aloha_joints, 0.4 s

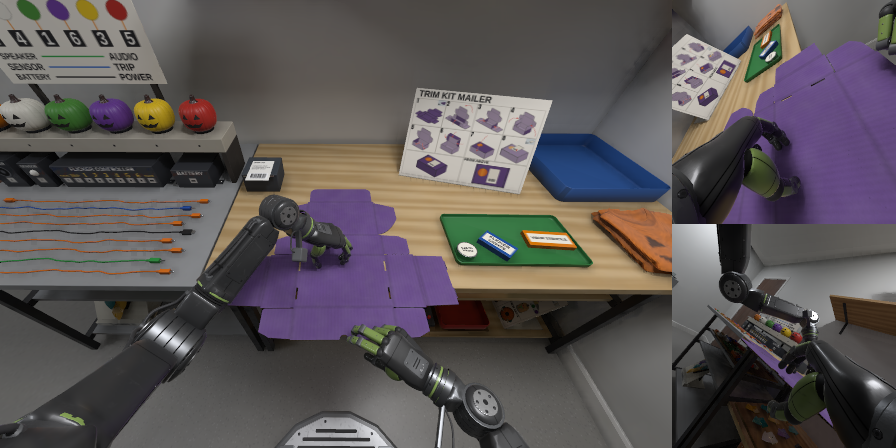R joints -31 21 -11 118 109 -35 -100, 288 -54 -1, 45 63 -63, 36 51 78, 50, tips 15 14 125, 24 79 126, 6 79 125, -10 40 66, -22 39 60. L joints 39 13 -37 85 54 -79 -34, 498 17 17, 0 1 -100, -31 95 1, 48, tips 15 -15 124, 24 -77 125, 6 -78 125, -10 -40 66, -21 -39 59. Torso joints 404. Base. Head 0 46. Camera 98 1 574, 70 0 -72, 1 -100 0
[0.685, 0.225, -0.641, 1.480, 0.942, -1.382, -0.592, 0.50, 0.015, -0.015, 0.124, 0.024, -0.077, 0.125, 0.006, -0.078, 0.125, -0.010, -0.040, 0.066, -0.021, -0.039, 0.059, -0.542, 0.373, -0.196, 2.057, 1.903, -0.617, -1.746, 0.52, 0.015, 0.014, 0.125, 0.024, 0.079, 0.126, 0.006, 0.079, 0.125, -0.010, 0.040, 0.066, -0.022, 0.039, 0.060, 0.404, 0.000, 0.000, 0.000, 0.006, 0.804]

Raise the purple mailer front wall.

[0.679, 0.221, -0.656, 1.455, 0.924, -1.379, -0.594, 0.58, 0.015, -0.014, 0.125, 0.024, -0.086, 0.126, 0.007, -0.083, 0.127, -0.010, -0.040, 0.066, -0.021, -0.039, 0.059, -0.527, 0.373, -0.198, 2.045, 1.901, -0.618, -1.739, 0.52, 0.015, 0.015, 0.125, 0.024, 0.079, 0.126, 0.006, 0.079, 0.125, -0.010, 0.040, 0.067, -0.021, 0.039, 0.060, 0.403, 0.000, 0.000, 0.000, 0.005, 0.804]
